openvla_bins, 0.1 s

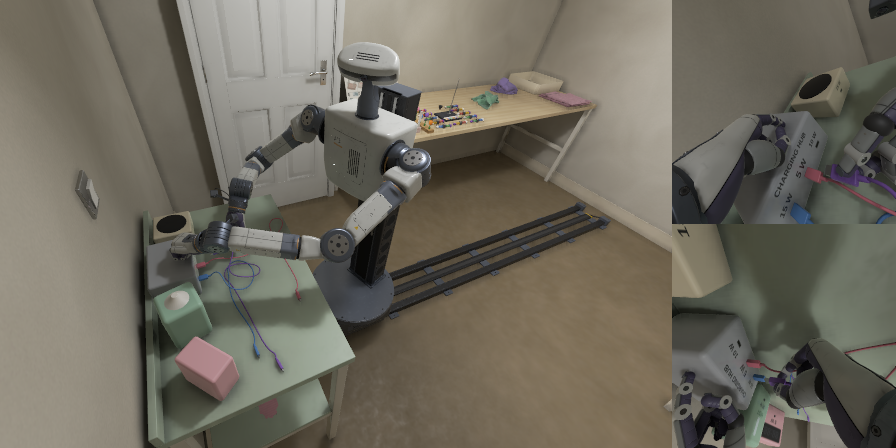R -392 83 1034, -25 70 -67, 5 70 72, 0, tips 15 38 124, 16 56 125, 7 45 63, -10 43 56, -22 42 51. L -465 105 982, -31 64 70, 89 46 -2, 0, tips 33 -78 95, 29 -109 121, 5 -40 63, -10 -37 59, -22 -37 54. Base. Camera 1598, 5 -75 -66

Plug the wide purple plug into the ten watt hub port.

120 127 135 128 135 127 0 128 128 128 128 128 128 128 128 128 128 128 128 128 128 128 128 130 130 128 128 128 0 128 128 128 128 128 128 128 128 128 128 128 128 128 128 128 128 128 128
